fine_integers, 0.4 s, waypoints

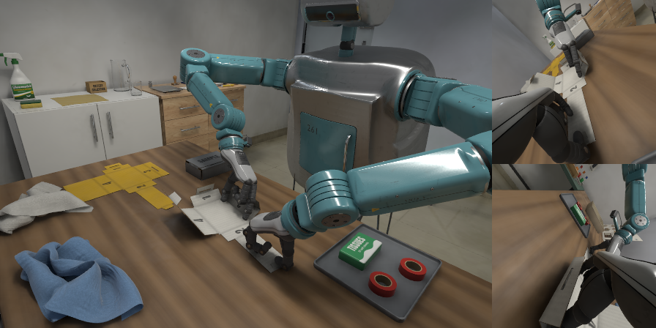R 478 -3 15, 30 -1 -95, 5 100 1, 56, tips 13 -3 124, 14 94 125, 6 44 73. L 528 173 -1, 1 -4 -100, -24 97 -5, 21, tips 17 -22 105, 17 -73 108, 6 -44 74. Base. Camera 851 504 408, -57 -72 -40, -79 61 3
47786,-267,1485,749,28392,16,5643,1298,-255,12392,1446,9420,12521,608,4357,7283,52806,17341,-143,-3717,31147,-707,2105,1674,-2211,10510,1668,-7276,10807,623,-4356,7425,0,0,0

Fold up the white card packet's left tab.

47836,-350,947,746,28434,-2,5464,1519,-118,12439,1545,9451,12550,606,4355,7271,53321,18742,1055,-3717,31239,623,2659,1579,-1776,10703,1568,-7581,10807,622,-4291,7428,-4,8,3
